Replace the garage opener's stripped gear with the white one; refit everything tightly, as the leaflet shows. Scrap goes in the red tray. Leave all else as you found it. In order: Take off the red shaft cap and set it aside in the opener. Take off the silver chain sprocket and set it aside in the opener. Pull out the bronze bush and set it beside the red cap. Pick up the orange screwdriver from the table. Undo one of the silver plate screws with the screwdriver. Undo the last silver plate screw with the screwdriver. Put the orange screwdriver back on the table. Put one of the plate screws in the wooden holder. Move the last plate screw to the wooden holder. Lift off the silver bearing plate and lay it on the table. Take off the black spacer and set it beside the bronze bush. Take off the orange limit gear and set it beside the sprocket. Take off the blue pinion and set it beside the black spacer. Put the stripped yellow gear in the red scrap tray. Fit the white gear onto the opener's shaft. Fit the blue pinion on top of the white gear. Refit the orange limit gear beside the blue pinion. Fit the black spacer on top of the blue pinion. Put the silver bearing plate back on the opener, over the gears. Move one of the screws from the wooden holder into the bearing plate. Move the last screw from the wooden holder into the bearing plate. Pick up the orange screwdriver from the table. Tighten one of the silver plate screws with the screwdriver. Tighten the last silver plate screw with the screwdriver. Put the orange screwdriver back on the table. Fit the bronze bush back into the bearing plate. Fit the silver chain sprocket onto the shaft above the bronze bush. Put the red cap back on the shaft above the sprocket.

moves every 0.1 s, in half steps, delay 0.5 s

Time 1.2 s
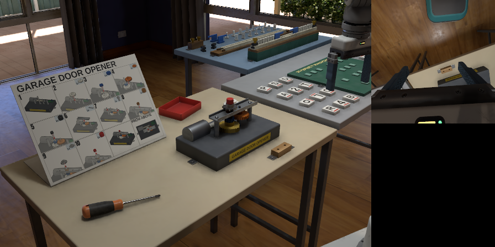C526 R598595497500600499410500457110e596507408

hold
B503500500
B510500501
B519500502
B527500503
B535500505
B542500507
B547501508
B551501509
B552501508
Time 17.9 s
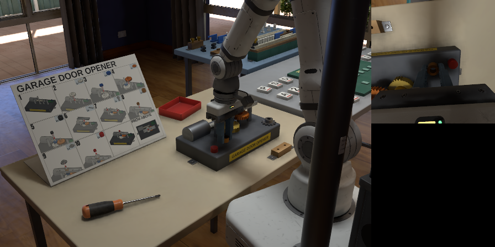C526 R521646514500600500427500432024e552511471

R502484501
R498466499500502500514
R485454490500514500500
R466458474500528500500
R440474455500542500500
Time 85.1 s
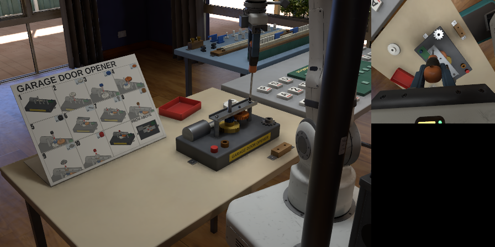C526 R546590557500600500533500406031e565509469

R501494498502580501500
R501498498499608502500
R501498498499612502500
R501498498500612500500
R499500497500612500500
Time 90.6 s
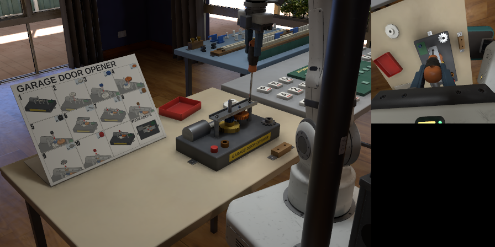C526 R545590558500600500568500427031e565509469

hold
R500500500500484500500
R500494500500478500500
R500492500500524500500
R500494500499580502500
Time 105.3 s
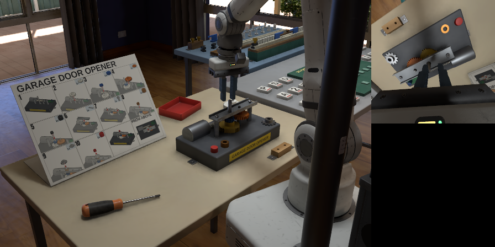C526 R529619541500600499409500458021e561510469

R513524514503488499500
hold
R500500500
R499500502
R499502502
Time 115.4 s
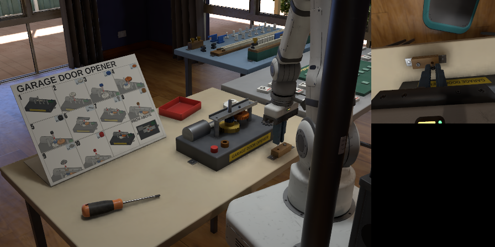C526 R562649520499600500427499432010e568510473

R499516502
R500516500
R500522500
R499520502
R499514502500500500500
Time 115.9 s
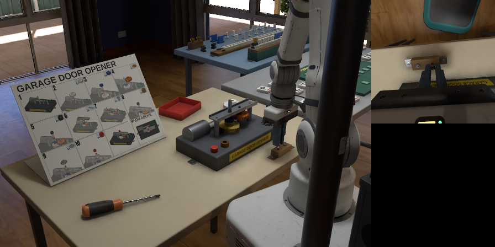C526 R562652521500600500427500432010e567511477

hold
hold
R499504502
R499500502500500500511
hold
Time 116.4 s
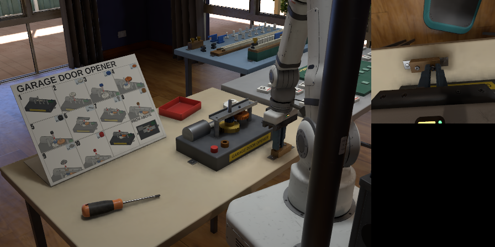C526 R562654520500600500427500432010e567512479

hold
R497500501
hold
hold
R502498501
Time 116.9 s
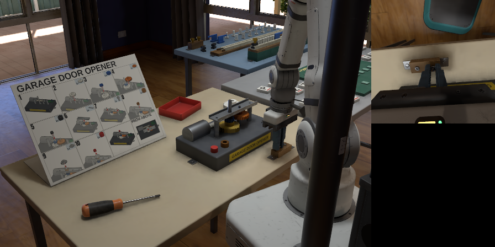C526 R562654521500600500427500432010e567512479

R502490501
R499478502500504500533
R490454506500528500500
R480436516500554500500
R463432530500572500500
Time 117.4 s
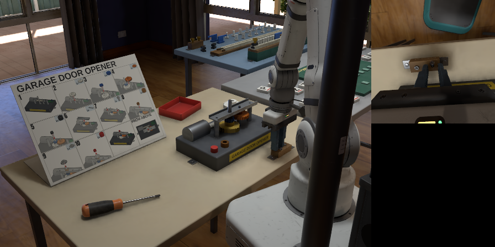C526 R562654521500600500427500432021e567512479

R450438545499580502500
R445440554499582502500
R446440557499582502500
R440444554499582502500
R432452549499582502500
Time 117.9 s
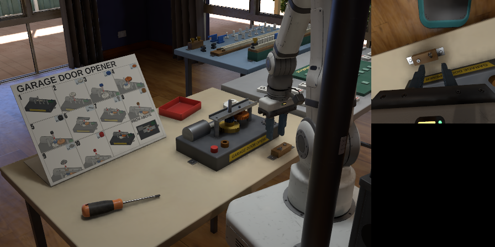C526 R558641524500600500408500461045e567509468

R429464538500576500500
R433480529502568501500
R450506520501558503500
R469528510499544502500
R485540506500526500500
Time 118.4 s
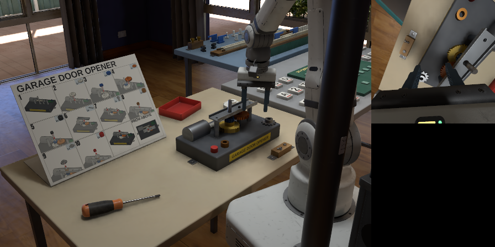C526 R542626539500600499406500535054e563509469

R496538503502508501479
R500524500
hold
R500500500500500500500
hold
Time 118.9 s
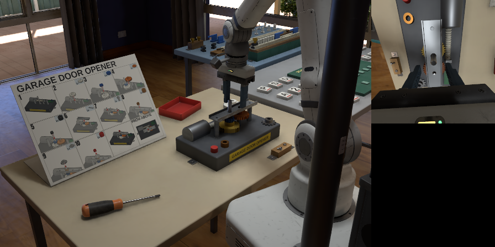C526 R530629544500600500432501573054e558512476

hold
hold
R500498500500500500490
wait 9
R501476498
R501454498
R501436498
R500432500
R493446508
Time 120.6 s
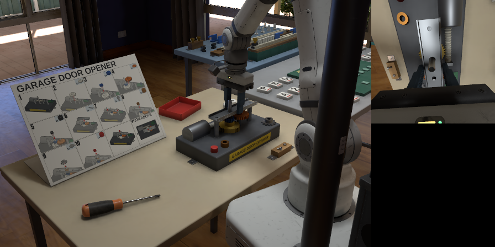C526 R530632544500600500432500573040e558512478

R484470516
R470504534
R460532547
R454552554
R451558555
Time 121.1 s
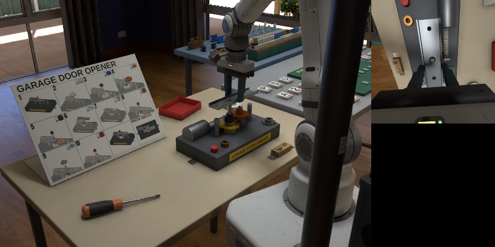C526 R530619544500600500432500573040e561510471

R459548546
R466536536
R465538538
R458550543
R451562548
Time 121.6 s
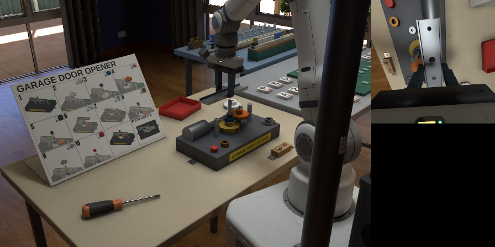C526 R521625555500600500432501573040e552516486

R451568546
R460576539
R473578528
R485566515
R495550504502500501514
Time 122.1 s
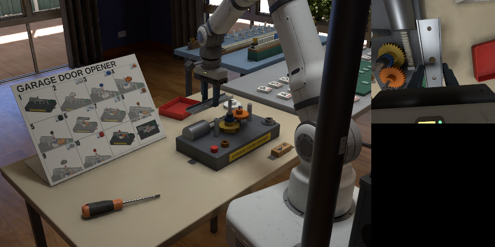C526 R510638566500600500432501573040e543526500

R500526500
hold
hold
R501500498
hold
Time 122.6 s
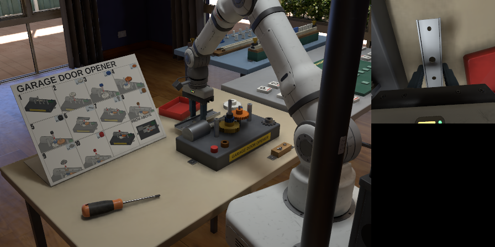C526 R502657574500600500432500573040e536539512

hold
hold
R500484500
R501464498500496500480
R510444487500472500500
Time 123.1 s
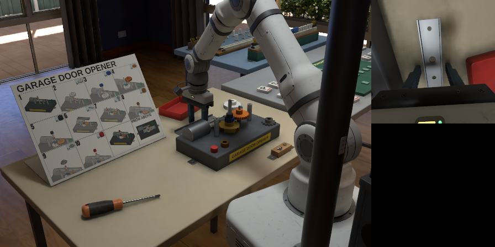C526 R502660574500600500432500573054e535539512

R519434474500444500500
R534434455500426500500
R545440440500420500500
R550444430501418498500
R551446428499416497500
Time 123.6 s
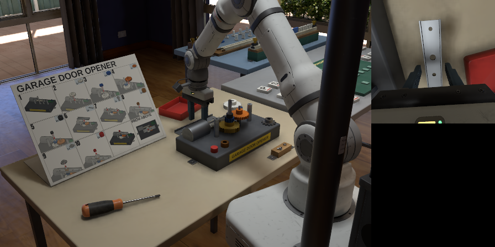C526 R503653573500600500426500567043e537535509

R553448429499416497500
R552450431498418499500
R548456435500424500500
R544468442501432498500
R531496460499446497500
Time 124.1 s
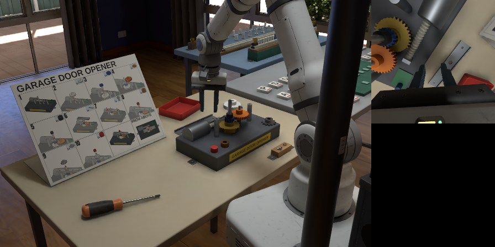C526 R514637557500600500400500501034e548520492

R518522476498460499500
R508538490498478499500
R502538497500492500482
R500524500
hold
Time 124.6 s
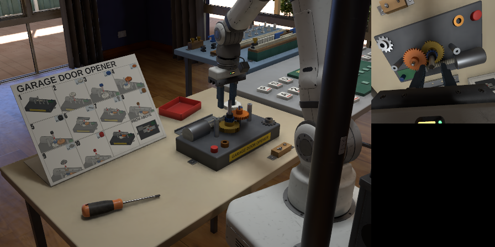C526 R526628542500600501420500440034e557512475

R500500500
hold
hold
R500500500500500500492
hold
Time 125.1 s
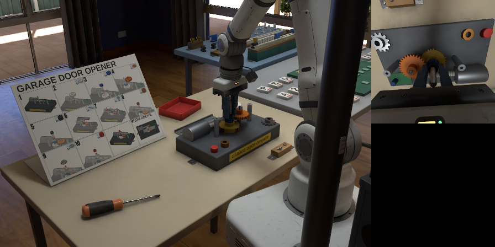C526 R527635540500600500427500432021e556513478

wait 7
R500502500
hold
hold
R500474500
R500446500
R501422498
R501420498
R502440492
R504472480
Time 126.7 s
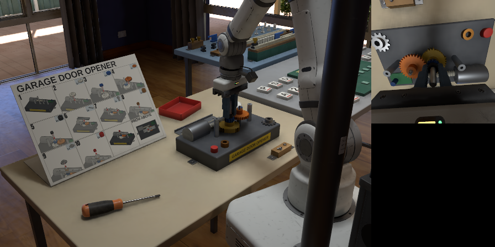C526 R527633540500600500427500432021e556512477

R506512464
R508542452
R510560449
R509562450
R504552456
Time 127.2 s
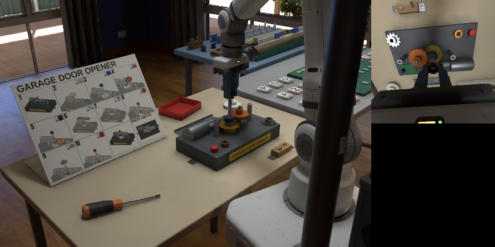C526 R527617538500600500427500432021e561509467

R499544465
R497556473
R499570481
R499564490
R500546496500500500513
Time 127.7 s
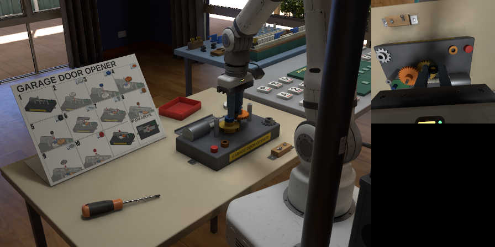C526 R529631526500600500427500432021e561509465

R501524498
hold
hold
hold
hold
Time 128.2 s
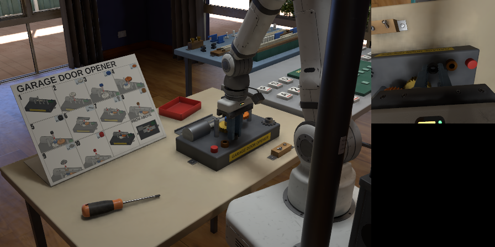C526 R529646521500600500427500432021e555511474

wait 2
R500484500
R501466503500500500497
R506448510
R510442524
R519446547
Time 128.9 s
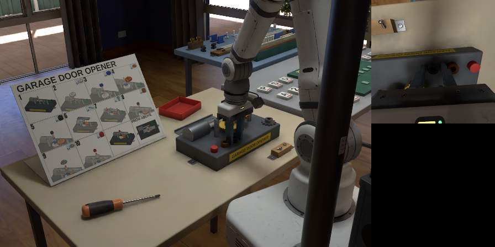C526 R529647521500600500427500432034e555512474

R529456567
R534460576
R531460576
R515470568
R499486556
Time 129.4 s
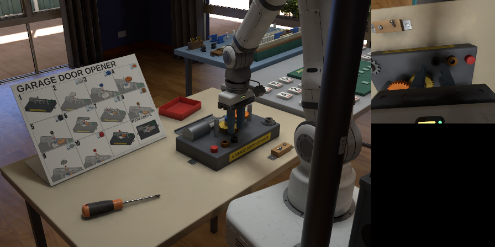C526 R530636525500600500427500432031e560509468

R491514541
R494536524
R496544511
R498540503
R500524500
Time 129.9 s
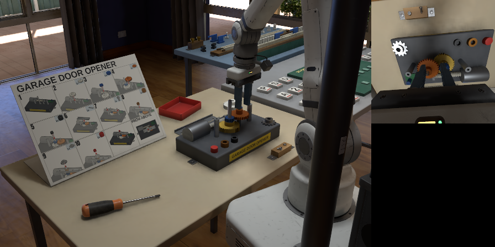C526 R537626544500600499427499432031e561511475

hold
hold
R498498499500500500485
R498500499
hold
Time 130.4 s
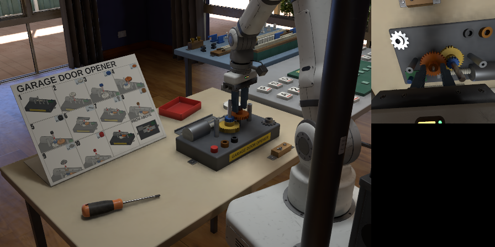C526 R535635548500600499427500432031e558514483

hold
hold
R500500500500500500492
hold
hold
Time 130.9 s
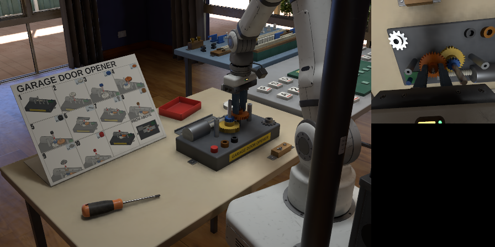C526 R535635548500600500427500432021e558514483

R501460498
R503422499
R508422493
R517454491
R527492488
R538522480
R542538478
R540546481
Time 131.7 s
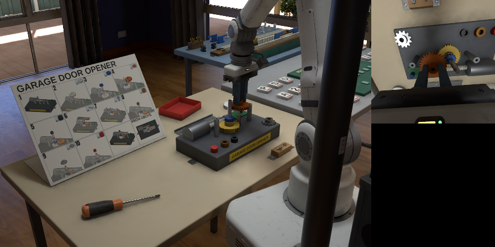C526 R536624548500600500427500432021e561511476

R532566483
R523582488
R513572493
R505550498501500498511
R500524500
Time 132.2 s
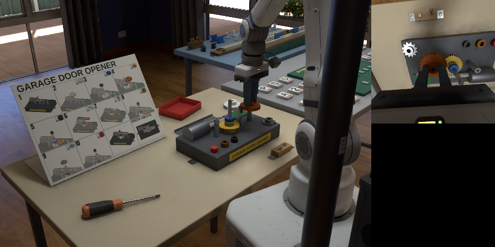C526 R545629543500600500427500432021e563510474

hold
hold
hold
R500500500
hold
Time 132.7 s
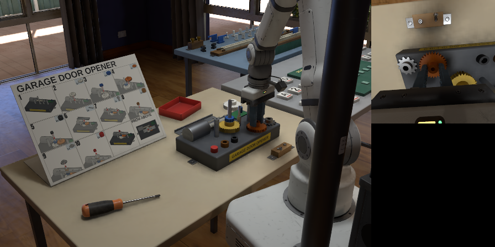C526 R548644541501600500427500432032e562514483

hold
R500484500
R498468499500500500508
R489452496
R473448492
R449462485
R433478481499500502500
R427482492
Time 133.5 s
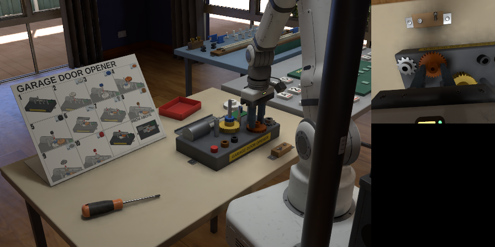C526 R548642541501600500427500432032e562513481

R431478505
R449500510
R467528509
R485540506
R496536503
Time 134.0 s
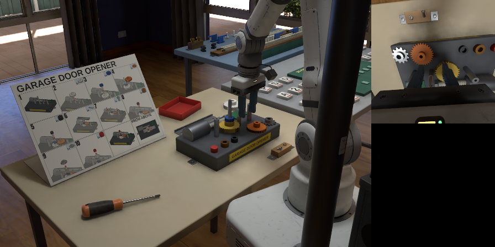C526 R537633538500600500427500432040e560511474

R500522500
hold
R501500498
R501498498500500500478
R500500500
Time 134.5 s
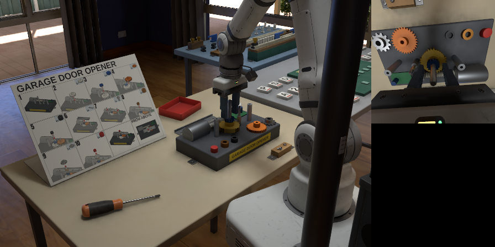C526 R527637540500600500427500432040e555513480

hold
hold
hold
hold
hold
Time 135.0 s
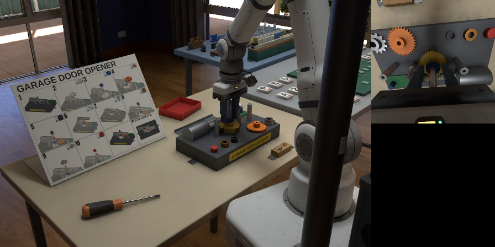C526 R527638540500600500427500432040e555514481

hold
R500478500
R501458498
R501442498
R501438498
R501430498
R501430498
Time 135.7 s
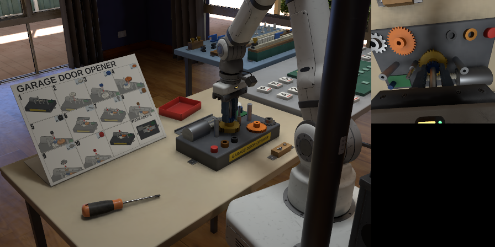C526 R527638540500600500427500432027e555513480

R501434498
R502440497
R506454494
R511484488
R522526478
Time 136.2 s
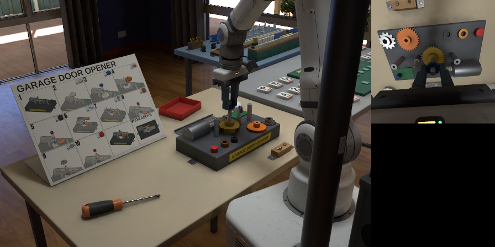C526 R527624540500600500427500432027e559510471

R531564469
R536588463
R537598461
R530600466
R522596478
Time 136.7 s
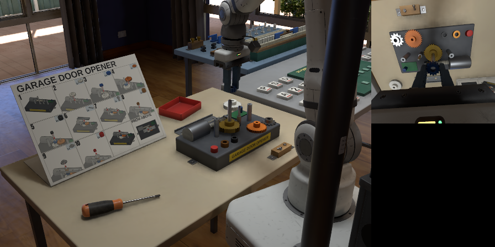C526 R528613538500600500427500432027e562508465

R510576490
R504550497500500500513
R501524498
hold
R500500500
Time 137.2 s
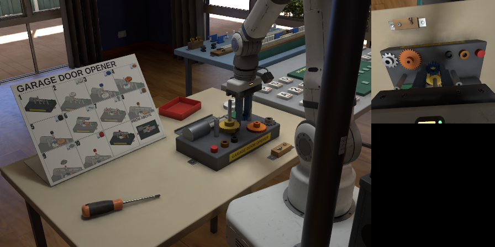C526 R537638529500600500427500432027e560510473

hold
hold
R500484500
R500468500500500500504
R495452504
